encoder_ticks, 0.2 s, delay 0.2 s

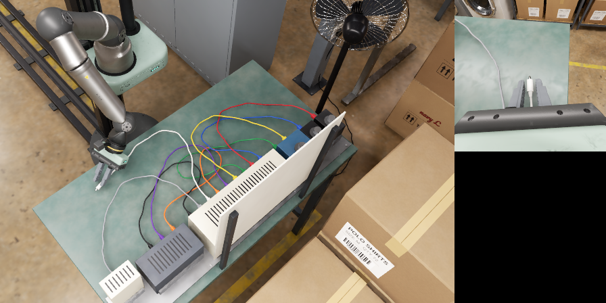R joints 67 41 45 124 -111 57 135, 445 -356 932, 18 -70 -69, -97 -25 0, 20. Torso joints 542. Camera 1180 -584 2336, -33 39 -86, 68 73 7
2805,2512,2562,3457,786,2694,3580,20,542

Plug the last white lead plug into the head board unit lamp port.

2796,2534,2550,3454,763,2702,3600,20,542
